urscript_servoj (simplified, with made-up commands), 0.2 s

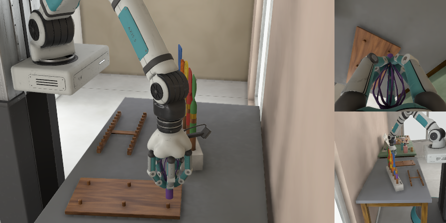R joints 35 42 96 0 41 72, 523 -325 94, 0 0 -100, -30 -95 0, 12, tips 0 -15 145, 13 -4 144, 7 12 145, -7 12 145, -13 -5 145. Torso joints 663. Base. Camera 723 -1165 669, -22 89 -41, 97 24 0
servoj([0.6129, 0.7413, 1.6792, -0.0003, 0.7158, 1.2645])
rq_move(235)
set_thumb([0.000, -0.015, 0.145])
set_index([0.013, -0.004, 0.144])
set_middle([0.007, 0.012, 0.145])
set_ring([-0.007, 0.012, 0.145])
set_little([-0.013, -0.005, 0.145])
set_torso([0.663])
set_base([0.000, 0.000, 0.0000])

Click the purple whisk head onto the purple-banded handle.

servoj([0.5773, 0.6285, 1.7976, 0.0097, 0.7055, 1.2663])
rq_move(255)
set_thumb([0.000, 0.001, 0.135])
set_index([-0.007, 0.003, 0.130])
set_middle([-0.005, -0.008, 0.129])
set_ring([0.002, -0.009, 0.130])
set_little([0.008, 0.003, 0.130])
set_base([0.000, 0.000, -0.0001])
